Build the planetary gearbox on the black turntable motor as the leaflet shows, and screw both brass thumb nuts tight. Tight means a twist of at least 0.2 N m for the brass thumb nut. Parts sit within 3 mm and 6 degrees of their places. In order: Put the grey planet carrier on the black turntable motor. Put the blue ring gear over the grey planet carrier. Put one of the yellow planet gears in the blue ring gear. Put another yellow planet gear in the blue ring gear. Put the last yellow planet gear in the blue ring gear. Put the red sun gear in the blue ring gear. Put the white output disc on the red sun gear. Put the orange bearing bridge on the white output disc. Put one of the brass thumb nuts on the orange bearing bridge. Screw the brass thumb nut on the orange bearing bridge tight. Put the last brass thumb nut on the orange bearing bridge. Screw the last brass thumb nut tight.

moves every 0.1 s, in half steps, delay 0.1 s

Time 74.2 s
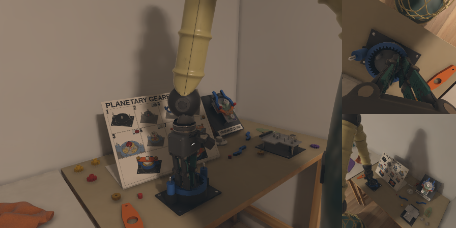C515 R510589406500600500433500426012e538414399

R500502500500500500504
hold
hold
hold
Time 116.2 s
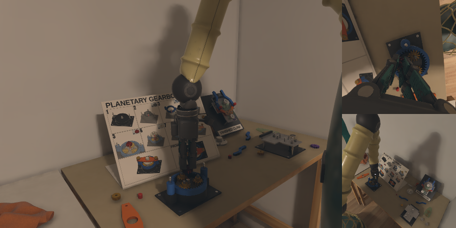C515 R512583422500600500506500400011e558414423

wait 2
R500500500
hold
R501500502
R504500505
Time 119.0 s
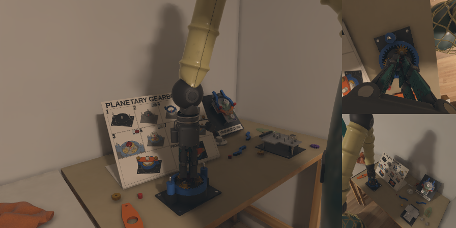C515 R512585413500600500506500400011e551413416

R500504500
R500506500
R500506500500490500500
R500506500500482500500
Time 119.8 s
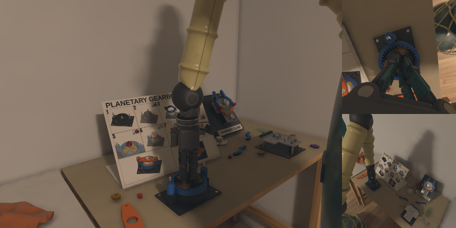C515 R512587413500600500507500400011e548414415

hold
R500500500500500500504
hold
hold
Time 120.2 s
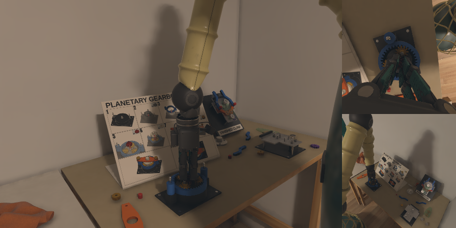C515 R512587413500600500507500400014e548414415

hold
hold
hold
R499484498
R502466499
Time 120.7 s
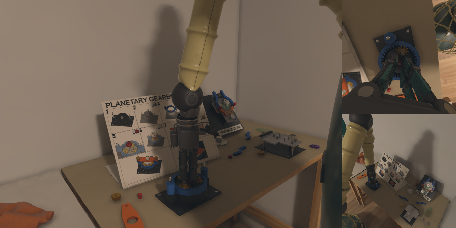C515 R512587413500600500507500400016e548414414

R507446506e573470524
R515432518500498500536e595468534
R527440540500496500500
R543458560500492500500
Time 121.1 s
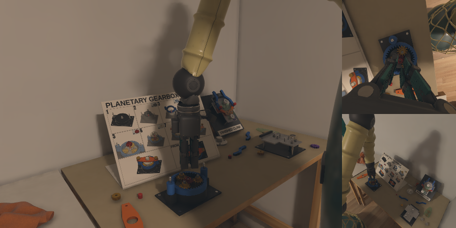C515 R514574416500600501508501400025e568407420

R554476574500490500500
R559488585499490498500
R562498588499490498500
R562506588502490499500e582520555
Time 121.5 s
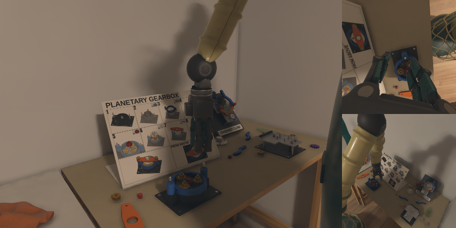C515 R525570430500600500514500401052e584407430

R562514588502490499500e573522550
R562518588502490499500e567526546
R560520589502490499500e566528544
R560522589502490499500e566532543
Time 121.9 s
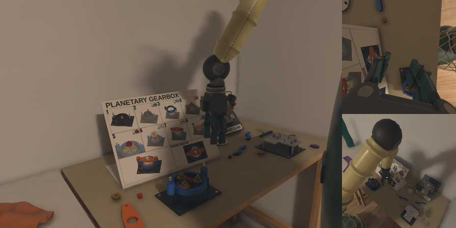C515 R540573451499600499523499403052e607414445

R560522589503492497500e564534539
R557522591503490497500e561536538
R551522593502490499500e559540537
R544524596502490499500e554544537
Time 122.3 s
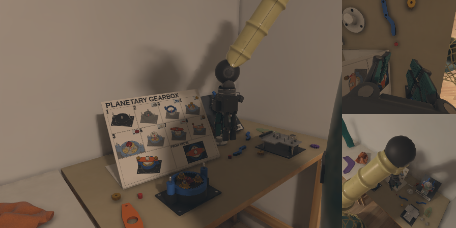C515 R552577468500600499529499404052e620421452

R532524600502490499500e543550537
R521524603502490499500e534554540
R506526605502490499500e519558542
R494530602502492499500e504560542
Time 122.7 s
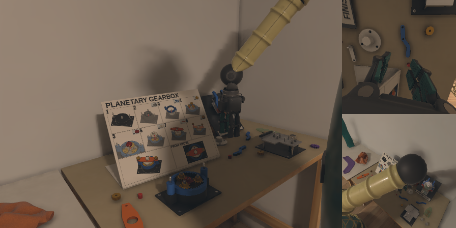C515 R559582490499600499537499407052e632433461

R484530595504492498500e491558539
R479526584504492498500
R481518559503494501500
R487510534503496501500
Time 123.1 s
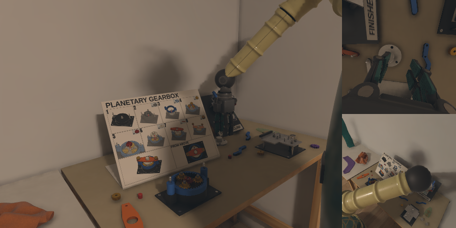C515 R556589512500600499543499410052e631448471

R494502516
hold
hold
hold
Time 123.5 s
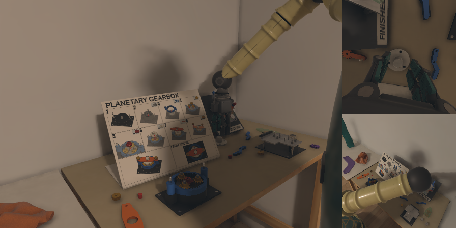C515 R555590516500600500544500410052e630449472

hold
hold
R499498498
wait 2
R495508498500500500488
R492520497500498500500
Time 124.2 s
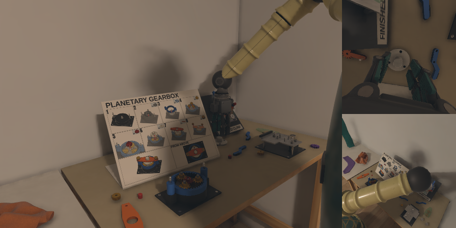C515 R555590516500600500544500410052e630449472

R492530497
R495532498
R497524499
R499512498
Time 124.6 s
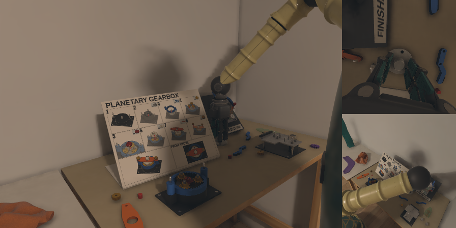C515 R554597515500600500545500411040e626451474

hold
R499500498
R499498498500500500460
hold
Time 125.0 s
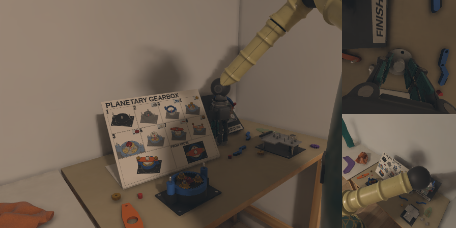C515 R554598515500600500545500411033e626452474

hold
hold
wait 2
R500484500
R499466498e518486492
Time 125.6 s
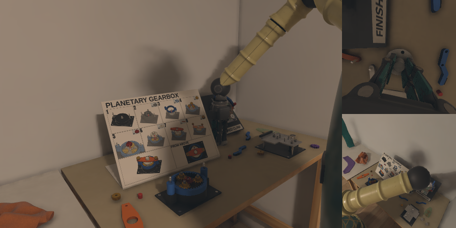C515 R554598515500600500545500411025e626452474

R501438493e529472482
R506418484e535456471
R513418461500504500500e537444461
R521430435499506498500e535438456
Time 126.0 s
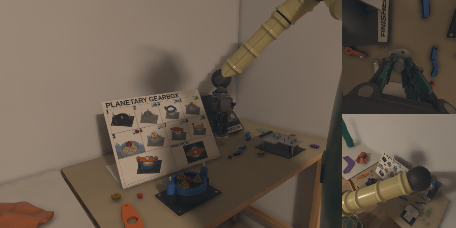C515 R554586514499600500545501411025e632446470

R522440418499506498500e528436450
R519450408499508498500e519436450
R507460400499508498500e504440452
R493468398497508499500
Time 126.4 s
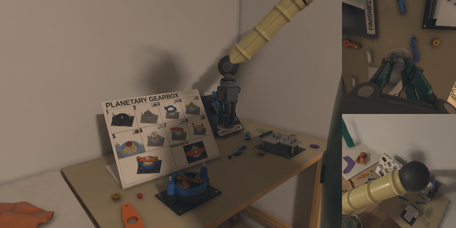C515 R559573497500600501540501408025e638432459

R479476397497508499500
R469480398498510501500e458452462
R456486399498510501500e446458468
R447490403498508501500e432464472
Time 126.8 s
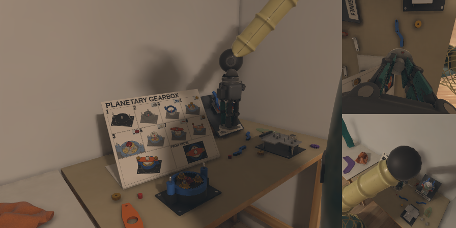C515 R554567472500600501533501406025e628417448

R440492407500508500500e425468471
R438492407498508501500
R436492408498508501500
R436494408498510501500
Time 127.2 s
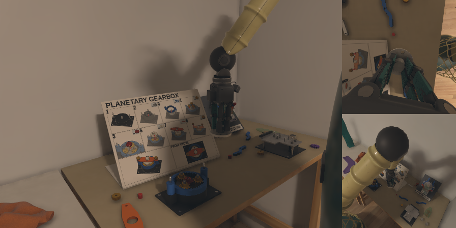C515 R542565455500600501528501404025e615412442

R435496406498510501500
R434498409498508501500e421484461
R437504410498508501500e419490462
R438510412499510503500
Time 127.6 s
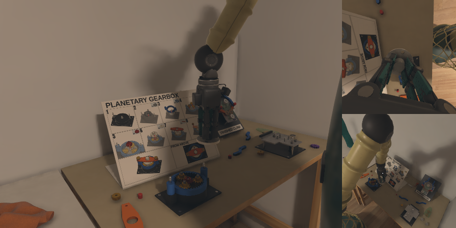C515 R527564433501600501520501402025e590405430

R439522414498508501500
R443532418498506501500
R457550440496506502500
R474562463
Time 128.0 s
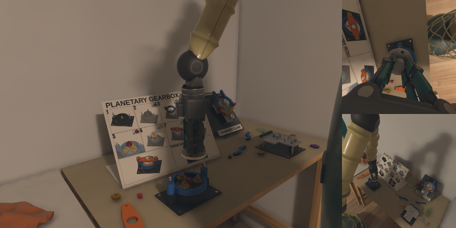C515 R515568417501600501515501401025e573405420

R488554483499502503500
R495536494
R498516496
hold
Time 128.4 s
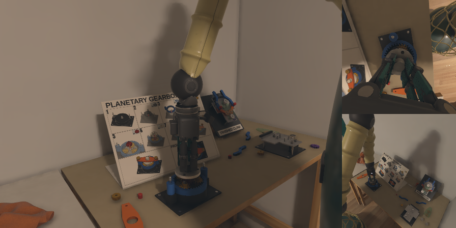C515 R512579413500600500513500401025e557410417

hold
hold
hold
R500500500
R500502500501498497500
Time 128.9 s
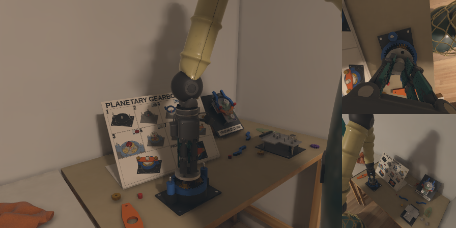C515 R512580412500600500513500401025e556410416

R500504500
R500506500500500500500
R500508500
R500510500
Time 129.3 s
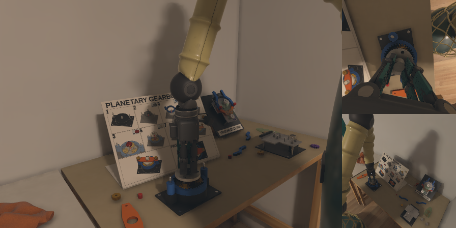C515 R512581413501600500513500401025e555411416

R500512500
R499508498
hold
R500500500
